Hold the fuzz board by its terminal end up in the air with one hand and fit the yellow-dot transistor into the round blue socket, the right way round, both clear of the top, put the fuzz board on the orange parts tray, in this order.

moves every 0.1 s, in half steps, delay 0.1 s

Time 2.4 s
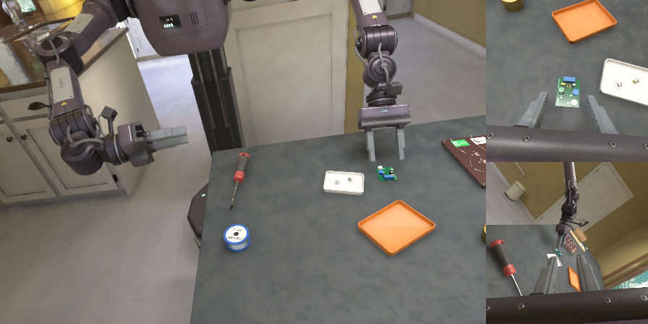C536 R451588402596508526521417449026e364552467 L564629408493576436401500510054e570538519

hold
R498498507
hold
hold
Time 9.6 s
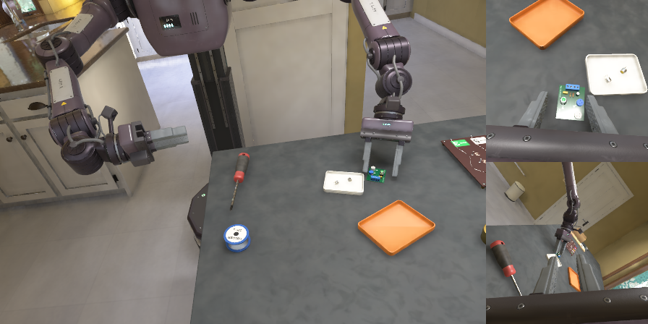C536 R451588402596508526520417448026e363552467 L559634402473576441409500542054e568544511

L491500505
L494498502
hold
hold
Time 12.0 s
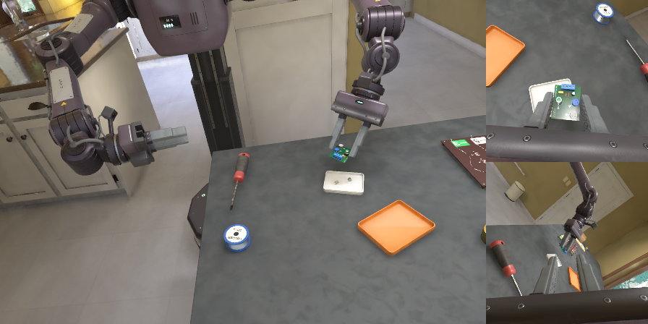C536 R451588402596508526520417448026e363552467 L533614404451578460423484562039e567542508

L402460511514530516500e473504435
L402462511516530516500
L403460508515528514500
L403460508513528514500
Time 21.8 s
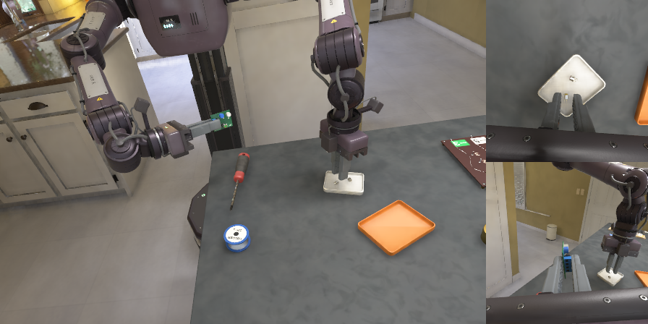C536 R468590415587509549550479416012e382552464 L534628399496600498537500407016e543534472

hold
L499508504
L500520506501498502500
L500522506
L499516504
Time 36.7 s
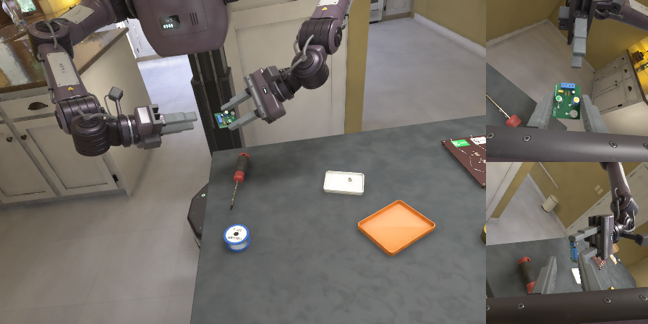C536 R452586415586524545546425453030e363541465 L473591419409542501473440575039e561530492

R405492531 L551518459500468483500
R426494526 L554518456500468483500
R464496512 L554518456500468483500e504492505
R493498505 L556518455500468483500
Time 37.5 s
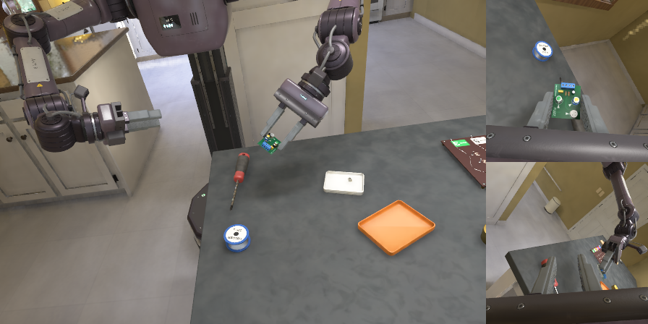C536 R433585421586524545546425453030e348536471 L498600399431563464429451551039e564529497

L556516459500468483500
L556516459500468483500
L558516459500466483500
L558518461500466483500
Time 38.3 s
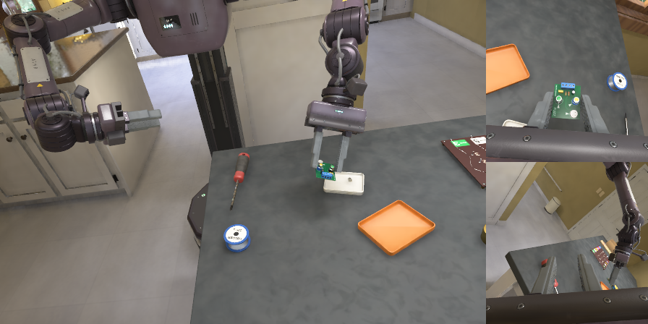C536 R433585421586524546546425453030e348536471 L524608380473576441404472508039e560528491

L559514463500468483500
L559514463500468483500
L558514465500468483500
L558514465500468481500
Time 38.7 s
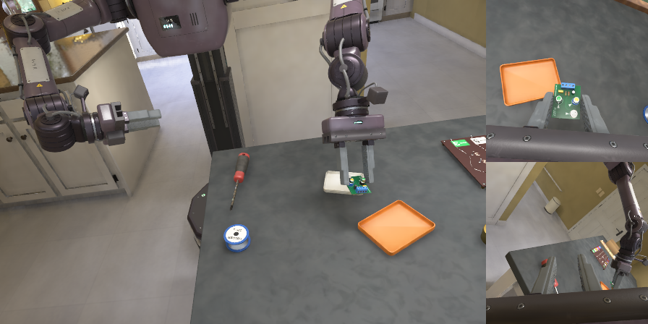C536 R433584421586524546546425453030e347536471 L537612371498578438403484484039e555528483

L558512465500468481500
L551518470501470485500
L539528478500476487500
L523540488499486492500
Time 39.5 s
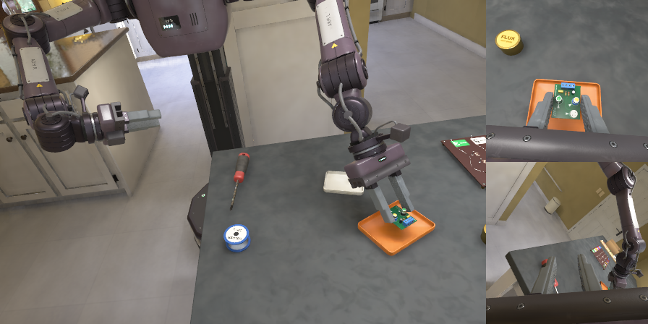C536 R433585421586524546546425453030e347536471 L554626360529577443411500455039e539538468

hold
hold
hold
L499496504
hold
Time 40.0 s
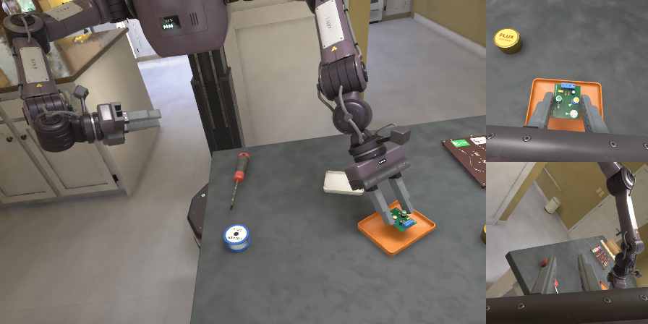C536 R433585421586524546546425453030e347536471 L554627360529577443411500455039e539539468

hold
L497496503
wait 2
L497510503497500499500
L498522505
L499524504497500499500
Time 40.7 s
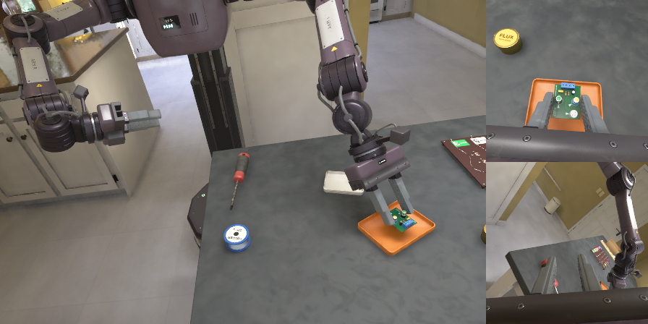C536 R433584421586524546546425453030e347536471 L553628360529577442411500455039e539539468

L499518503
L497512503
L499506504
L499502504
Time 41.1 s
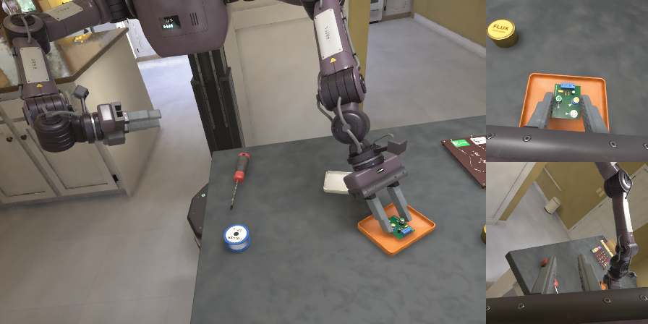C536 R433585421586524546546425453030e347536471 L553632360529576442411500455039e538542468

hold
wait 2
L497498503500500500510
L497498503500500500508
hold
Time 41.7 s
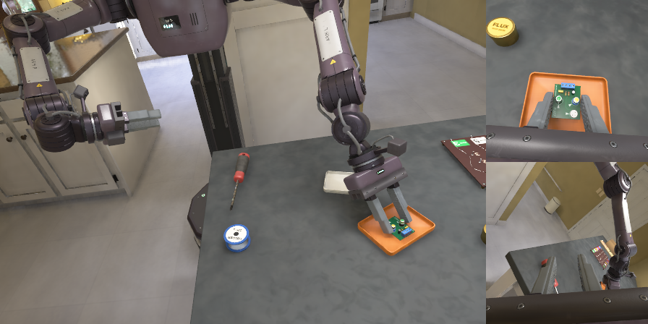C536 R433584421586524546546425453030e347536471 L554633360529576442411500455039e537543468

hold
L499494504
L498480507
L497460510
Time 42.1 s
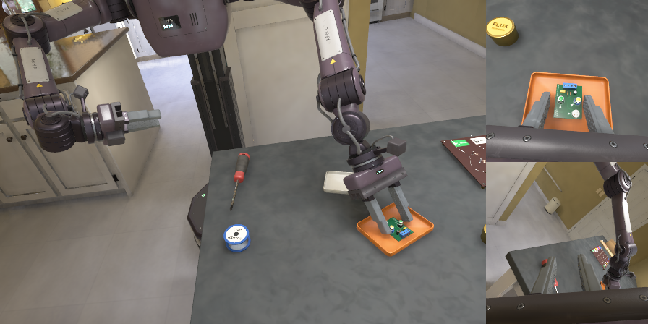C536 R433585421586524546546425453030e347536471 L553633361529576442411500455047e538542468

L493444515
L488436521
L488428525
L486422528
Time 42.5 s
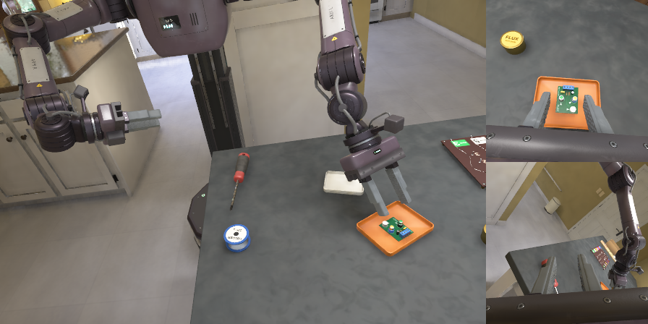C536 R433584421586524546546425453030e347536471 L552621364529576442411500455047e543535471

L485420529
L486426528
L491454518
L496484508
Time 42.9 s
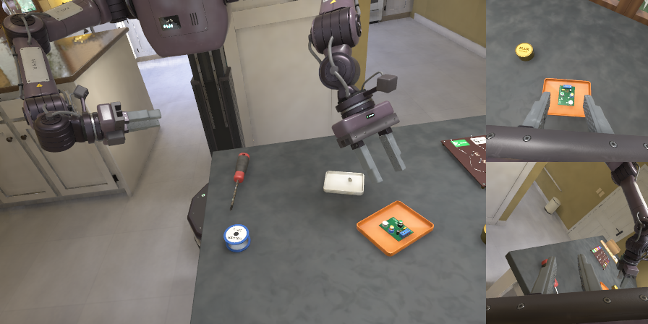C536 R433584421586524546546425453030e347536471 L549605369529575441411500455047e550527478

hold
hold
hold
hold
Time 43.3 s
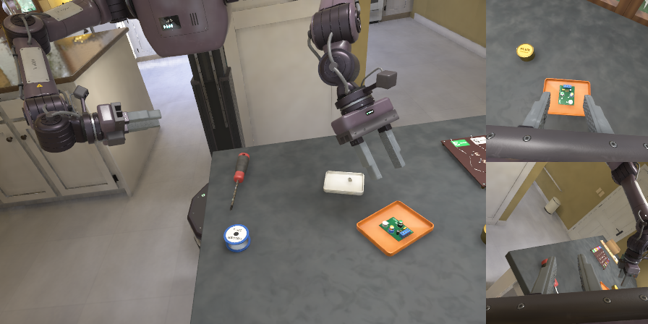C536 R433585421586524546546425453030e348536471 L549604369529576442411500455047e551527479

hold
hold
hold
hold
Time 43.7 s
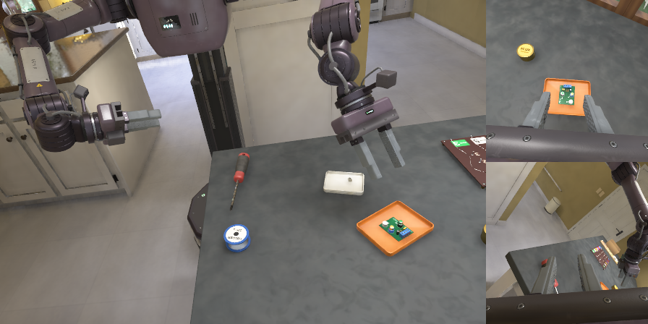C536 R433584421586524546546425453030e347536471 L549604369529576442411500455047e551527479

hold
hold
hold
hold
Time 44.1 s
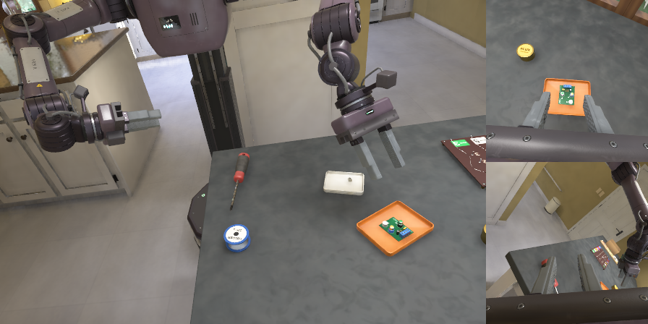C536 R433585421586524546546425453030e347536471 L549604369529576442411500455047e551527479

hold
hold
hold
hold
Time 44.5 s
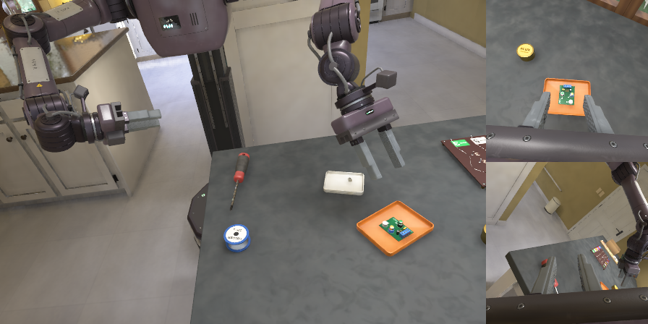C536 R433585421586524546546425453030e347536471 L549604369529576442411500455047e551527479

done
